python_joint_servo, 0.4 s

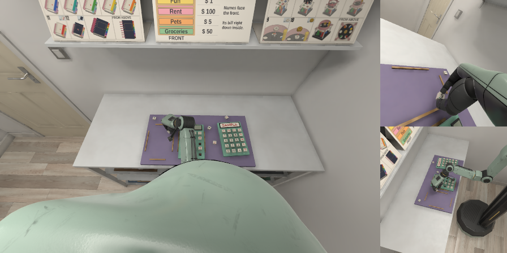R joints -23 5 100 27 -73 -40, 509 296 938, 4 8 -100, 46 88 9, 7, tips 19 38 148, 21 73 150, 8 54 76, -13 50 68. Torso joints 788. Base. Camera 95 22 1754, 50 16 -85, 31 -95 0
arm.servo_j([-0.398, 0.089, 1.751, 0.466, -1.266, -0.695])
arm.gripper.move(0.007)
arm.move_thumb(0.019, 0.038, 0.148)
arm.move_index(0.021, 0.073, 0.150)
arm.move_middle(0.008, 0.054, 0.076)
arm.move_ring(-0.013, 0.050, 0.068)
torso.move(0.788)
base.move(0.000, 0.000, 0.000)

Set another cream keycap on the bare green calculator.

arm.servo_j([-0.277, -0.023, 1.881, 0.355, -1.214, -0.526])
arm.gripper.move(0.000)
arm.move_thumb(0.021, 0.051, 0.144)
arm.move_index(0.023, 0.059, 0.146)
arm.move_ring(-0.013, 0.052, 0.068)
